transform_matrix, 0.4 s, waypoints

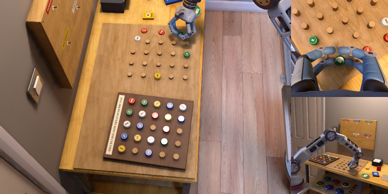R 869 -323 45, 27 42 -87, 84 -54 0, 5, tips 18 -16 126, 18 5 124, -18 20 131, -18 -21 131. Base. Camera 821 720 1370, 11 -47 -88, -99 -11 -6
matrix: 0.469 0.841 0.268 0.869 0.727 -0.540 0.423 -0.323 0.501 -0.004 -0.866 0.045; gripper: 0.005; thumb: 0.018 -0.016 0.126; index: 0.018 0.005 0.124; middle: -0.018 0.020 0.131; ring: -0.018 -0.021 0.131
base: 0.000 0.000 0.000

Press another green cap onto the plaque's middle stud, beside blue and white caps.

matrix: 0.469 0.842 0.267 0.870 0.727 -0.540 0.424 -0.317 0.501 -0.004 -0.865 0.053; middle: -0.018 0.004 0.123; ring: -0.018 -0.004 0.122
base: 0.000 0.000 -0.001
